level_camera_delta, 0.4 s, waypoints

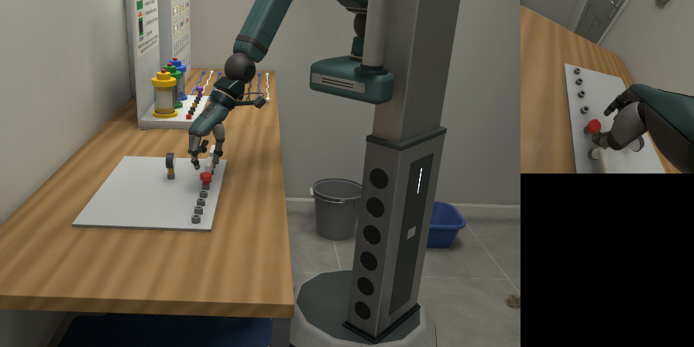R -115 440 1176, 0 100 0, -74 0 -67, 24, tips 15 20 124, 15 74 126, 6 43 74. Base. Camera 518, 1 37 93, 100 -3 0

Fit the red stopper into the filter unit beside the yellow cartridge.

R498522498500500500498t500502500i500497500m500500500 B500500500
